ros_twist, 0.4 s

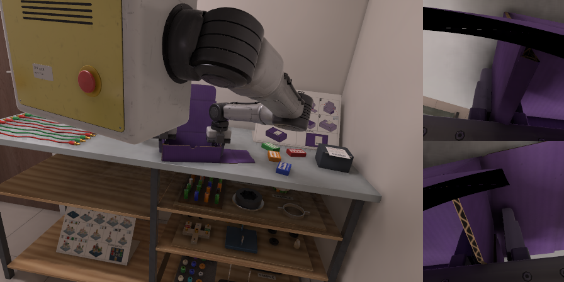R 528 -50 17, 1 0 -100, 53 -85 0, 24. L 409 134 24, 0 0 -100, 54 -84 0, 9. Base. Camera -369 -392 415, 87 36 -34, 41 -90 10

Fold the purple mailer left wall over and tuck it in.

right_twist: {linear: {x: 0.000, y: 0.000, z: 0.000}, angular: {x: 0.00, y: 0.00, z: 0.00}}
right_gripper: {position: 0.024}
left_twist: {linear: {x: 0.000, y: 0.000, z: -0.004}, angular: {x: 0.01, y: 0.00, z: -0.02}}
left_gripper: {position: 0.008}
cmd_vel: {linear: {x: 0.000, y: 0.000}, angular: {z: 0.000}}
